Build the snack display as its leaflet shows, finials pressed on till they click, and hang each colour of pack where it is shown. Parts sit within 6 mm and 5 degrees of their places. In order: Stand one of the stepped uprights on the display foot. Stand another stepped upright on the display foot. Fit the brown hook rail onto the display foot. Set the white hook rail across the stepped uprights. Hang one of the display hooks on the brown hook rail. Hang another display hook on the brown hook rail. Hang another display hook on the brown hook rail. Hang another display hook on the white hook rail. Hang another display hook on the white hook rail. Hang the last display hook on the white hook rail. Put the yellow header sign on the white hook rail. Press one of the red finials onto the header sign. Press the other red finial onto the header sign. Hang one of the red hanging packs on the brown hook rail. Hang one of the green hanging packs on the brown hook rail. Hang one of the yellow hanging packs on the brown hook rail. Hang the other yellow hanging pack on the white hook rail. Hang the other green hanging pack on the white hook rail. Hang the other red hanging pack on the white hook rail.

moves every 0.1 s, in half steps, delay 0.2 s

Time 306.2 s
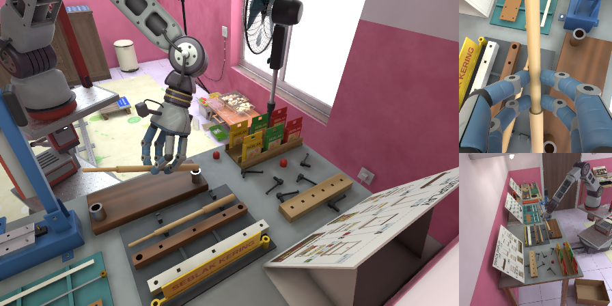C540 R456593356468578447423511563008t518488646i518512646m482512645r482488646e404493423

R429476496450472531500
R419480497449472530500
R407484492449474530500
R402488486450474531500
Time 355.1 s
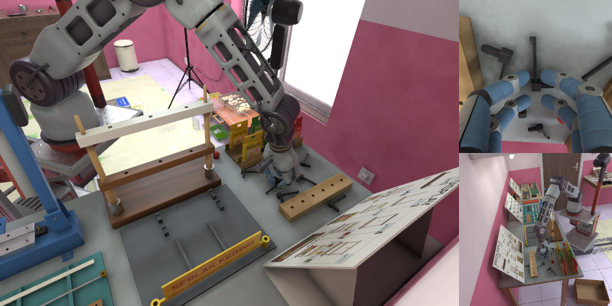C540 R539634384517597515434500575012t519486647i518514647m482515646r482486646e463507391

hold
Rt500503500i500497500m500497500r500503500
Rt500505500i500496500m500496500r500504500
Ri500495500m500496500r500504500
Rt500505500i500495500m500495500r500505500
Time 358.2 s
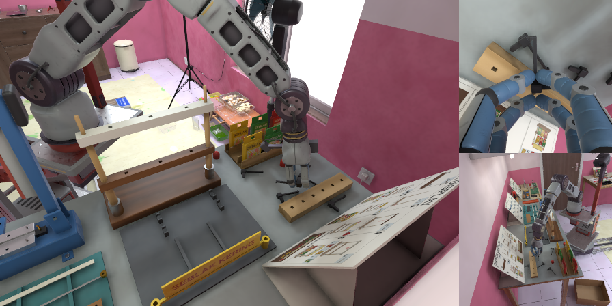C540 R550622370523597491535501594000t519492647i518509647m482507646r482494646e462505392

R523498476501560497500
R523500476501558497500
R521506480499552498500
R517510484499542498500
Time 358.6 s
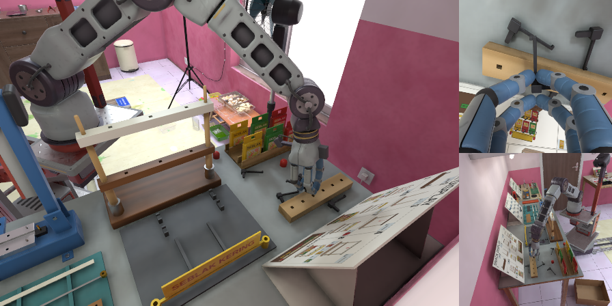C540 R554622365519597482570500571000t519492647i518509647m482507646r482494646e465510393

R510518490499530498500
R505522493499518498500
R504524498500508500500
R502520499
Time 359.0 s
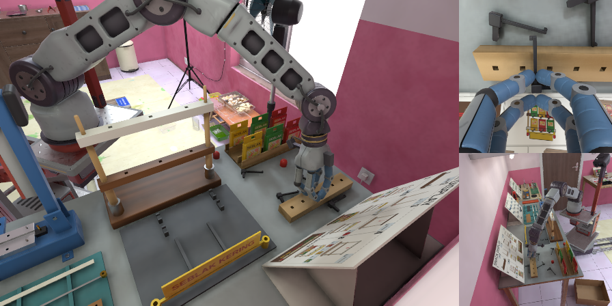C540 R557625362515596478585499553000t519492647i518509647m482507646r482494646e468515393

R500514500
hold
hold
R500500500t500503499i500496498m500497498r500503498
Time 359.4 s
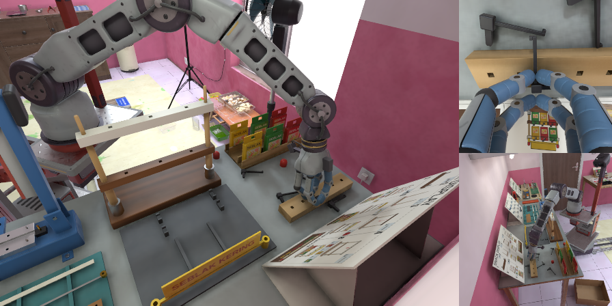C540 R557628362515596478585499553000t519492647i518508647m482507646r482494646e469517392

Rt500501500i500498500m500499500r500501500
R500498500t500499500i500501500m500501500r500499500
hold
R500496500t500499500i500501500m500501500r500499500
R500496500t500499500i500501500m500501500r500499500
R499488503496500497500t500497500i500503500m500503500r500497500
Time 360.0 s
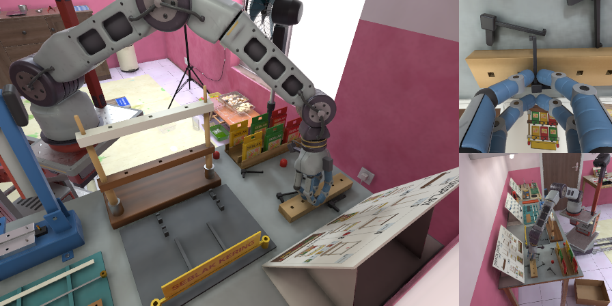C540 R557627362515596478585499553003t519491647i518510647m482508647r482493647e469517392

R497484506493500495500t500495500i500505500m500506500r500494500
R493480513486502491500r500494500
R489484517480502488500i500502500
R485490524472500486500
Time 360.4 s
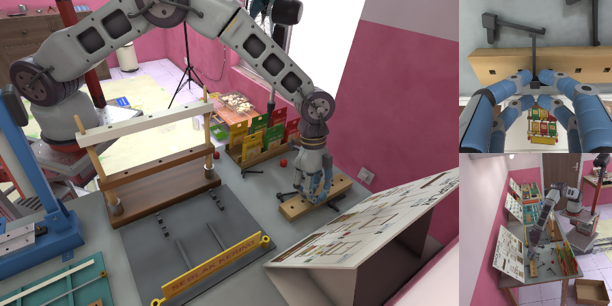C540 R556625363517595474585499553010t519487647i518513647m482512647r482489647e468513395

R485496526467500481500m500501500
R485500526469500480500
R485500526472500481500
R487502523475500484500
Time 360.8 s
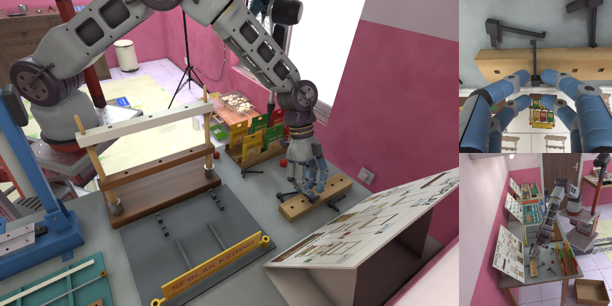C540 R554623367527586457585500552012t519486647i518515647m482514647r482486647e465508403

R492502518480500488500
R496500509487500493500
hold
hold
